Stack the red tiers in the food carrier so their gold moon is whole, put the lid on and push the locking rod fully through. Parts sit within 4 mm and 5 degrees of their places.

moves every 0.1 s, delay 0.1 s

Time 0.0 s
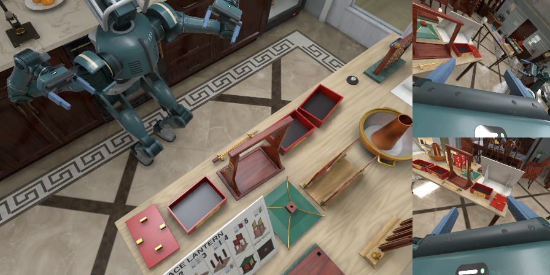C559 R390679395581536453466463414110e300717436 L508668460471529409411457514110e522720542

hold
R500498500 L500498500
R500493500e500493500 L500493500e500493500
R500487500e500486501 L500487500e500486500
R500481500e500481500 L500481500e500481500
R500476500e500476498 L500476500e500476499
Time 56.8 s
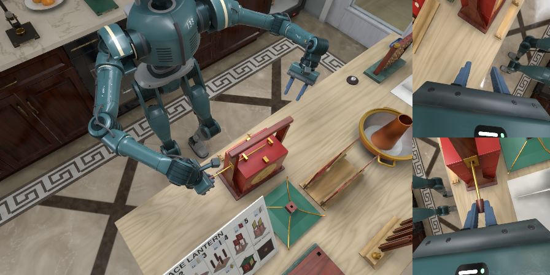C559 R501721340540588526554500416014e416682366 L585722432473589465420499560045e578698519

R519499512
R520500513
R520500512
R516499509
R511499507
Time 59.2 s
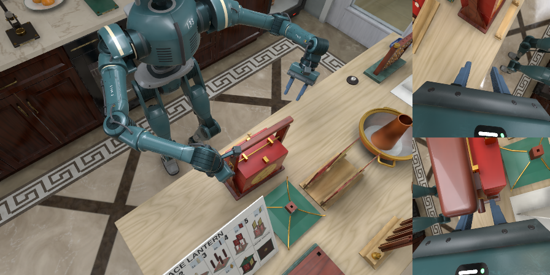C559 R515720349540588526554500416037e426681368 L585722432473589465420499560045e578698519

R488476494
R482472494
R472475498
R464483504
R461488507
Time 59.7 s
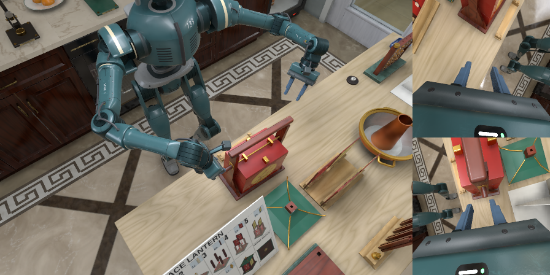C559 R503708348540588526554500416037e415677366 L585722432473589464420499560045e578698519

R463492508
R473496506
R483498504
R492499502501500501500
hold
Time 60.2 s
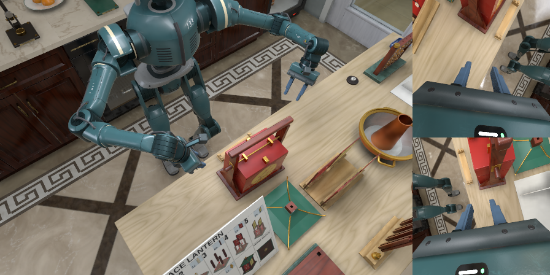C559 R490705350540588526554500416037e402677366 L585722432473589465420499560045e578698519

hold
hold
hold
hold
hold
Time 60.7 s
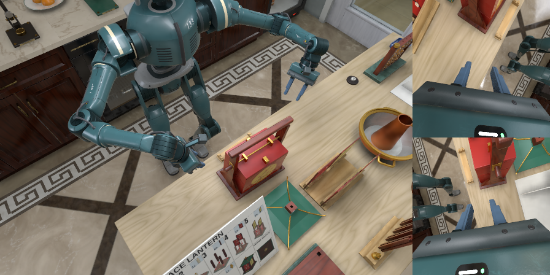C559 R490705350540588526554501416037e402677366 L585722432473589465420499560045e578698519

hold
hold
hold
hold
hold
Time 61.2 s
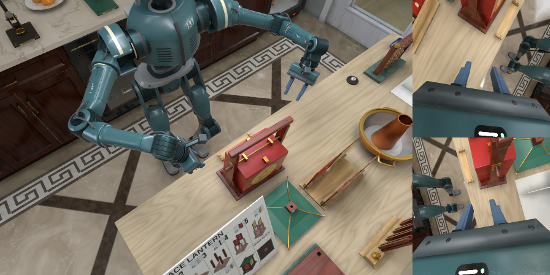C559 R490705350540588526554501416037e402677366 L585722432473589465420499560045e578698519

done
